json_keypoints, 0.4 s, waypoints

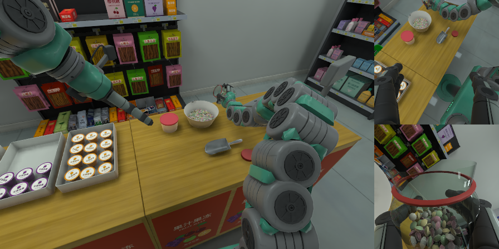R 858 -404 178, 100 -5 -5, 2 -50 87, 44, tips 0 -36 144, 12 24 144, -12 26 145. L 401 55 445, 27 -45 -85, -81 -59 5, 126, tips 0 75 145, 12 -74 147, -12 -74 147. Camera 32 -17 699, 73 -15 -66, -21 -98 0
{"right": {"points": [738.4, -397.4, 184.2, 857.4, -387.9, 150.1, 858.7, -419.6, 205.2], "thumb": [0.0, -35.6, 144.2], "index": [11.5, 24.4, 143.7], "middle": [-11.5, 25.7, 145.1]}, "left": {"points": [368.0, 108.7, 546.7, 342.0, 11.6, 448.4, 459.8, 97.8, 440.8], "thumb": [0.0, 75.1, 145.4], "index": [11.5, -74.1, 146.5], "middle": [-11.5, -74.1, 146.5]}}

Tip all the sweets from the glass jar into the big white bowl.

{"right": {"points": [740.1, -395.0, 184.3, 859.2, -389.8, 156.1, 860.3, -413.1, 199.3], "thumb": [0.0, -4.3, 135.1], "index": [11.5, 7.6, 139.9], "middle": [-11.5, 2.4, 138.8]}, "left": {"points": [367.7, 108.7, 546.6, 341.6, 11.6, 448.5, 459.4, 97.7, 440.7]}}
